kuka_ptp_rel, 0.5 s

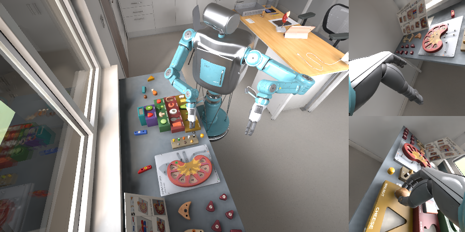R joints 60 4 -68 86 26 -73 40, 518 82 48, 0 0 -100, 86 51 0, 25, tips 15 27 124, 24 66 125, 7 68 125. L joints 42 82 -18 125 64 -83 52, 459 406 243, 0 0 -100, -96 -26 0, 96, tips 15 12 123, 21 -106 124, 4 -106 125. Torso joints 269. Base. Camera 1118 420 1032, -47 -39 -79, -60 80 -4

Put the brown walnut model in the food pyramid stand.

R: PTP_REL {A1 -0.73, A2 -0.09, A3 -0.34, A4 -0.99, A5 -0.64, A6 1.27, A7 -0.10}
R: GRIP(10.6)
R: SET_middle({middle_x -0.9, middle_y -1.3, middle_z -0.6})
